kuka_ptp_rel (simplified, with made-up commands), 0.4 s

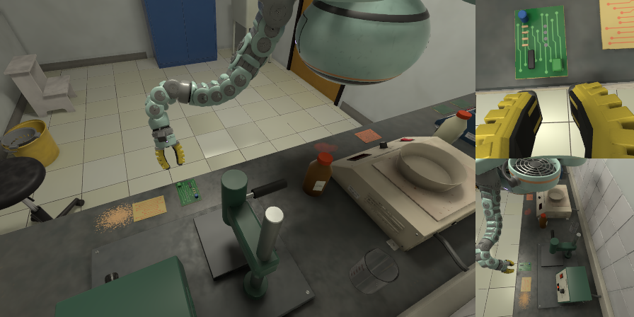R joints -20 11 -9 18 21 -38 -97, 486 310 67, -40 41 -82, 71 70 0, 27. Torso joints 671. Camera 136 770 640, 18 -68 -71, -96 -28 3

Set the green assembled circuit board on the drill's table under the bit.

PTP_REL {A1 0.84, A2 0.12, A3 -0.50, A4 -1.28, A5 1.21, A6 1.30, A7 -1.22}
GRIP(25.0)
